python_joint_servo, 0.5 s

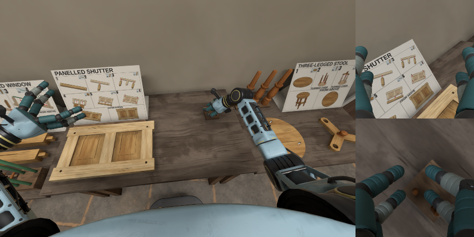R joints 21 23 -12 81 46 -71 51, 576 -226 74, 38 38 -84, 70 -71 0, 25, tips 19 -20 131, 19 21 131, -19 21 131, -19 -20 131. L joints -11 12 44 129 -87 74 -154, 436 316 361, 80 -60 -7, -60 -76 -25, 112, tips 19 66 131, 19 -66 131, -19 -66 131, -19 66 131. Torso joints 789. Base. Camera 124 -7 677, 56 -6 -83, -10 -100 0
right.servo_j([0.364, 0.402, -0.217, 1.405, 0.801, -1.244, 0.884])
right.gripper.move(0.025)
right.move_thumb(0.019, -0.020, 0.131)
right.move_index(0.019, 0.021, 0.131)
right.move_middle(-0.019, 0.021, 0.131)
right.move_ring(-0.019, -0.020, 0.131)
left.servo_j([-0.198, 0.215, 0.760, 2.252, -1.518, 1.289, -2.690])
left.gripper.move(0.112)
left.move_thumb(0.019, 0.066, 0.131)
left.move_index(0.019, -0.066, 0.131)
left.move_middle(-0.019, -0.066, 0.131)
left.move_ring(-0.019, 0.066, 0.131)
torso.move(0.789)
base.move(0.000, 0.000, 0.000)

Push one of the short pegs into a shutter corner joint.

right.servo_j([0.364, 0.386, -0.224, 1.352, 0.798, -1.204, 0.854])
right.gripper.move(0.023)
right.move_thumb(0.019, -0.018, 0.131)
right.move_index(0.019, 0.018, 0.131)
right.move_middle(-0.019, 0.018, 0.131)
right.move_ring(-0.019, -0.018, 0.131)
